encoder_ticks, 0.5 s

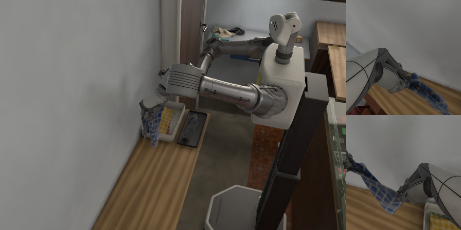R joints 58 41 -74 122 21 -59 115, 582 59 346, -1 61 -79, 100 3 1, 0, tips 17 42 136, 25 53 135, 8 53 136, -12 51 131. L joints 115 61 -122 134 63 -76 154, 591 217 421, 12 -10 -99, -63 -78 0, 0, tips 17 -40 135, 25 -53 135, 7 -53 136, -11 -51 131. Torso joints 911. Base. Camera 178 1222 1371, 21 -72 -66, -96 -29 1
2709,2519,1204,3441,2289,1376,3357,0,17,42,136,25,53,135,8,53,136,-12,51,131,3352,2738,659,3577,2762,1183,3797,0,17,-40,135,25,-53,135,7,-53,136,-11,-51,131,911,0,0,2048

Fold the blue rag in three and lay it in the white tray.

2789,2545,1183,3439,2390,1372,3300,0,21,75,122,21,38,129,6,45,131,-12,51,131,3294,2795,686,3606,2644,1208,3738,0,20,-65,125,21,-40,130,6,-44,131,-11,-52,131,912,0,0,2048
